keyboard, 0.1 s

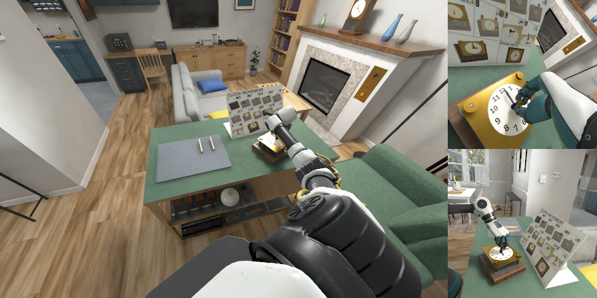R 318 575 678, 0 100 0, 47 0 89, 6, tips 16 35 124, 23 57 125, 6 56 124, -10 43 56, -22 42 51. Base. Head -35 46. Camera 698, 0 72 69, 100 0 0

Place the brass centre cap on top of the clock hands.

> r1 x6
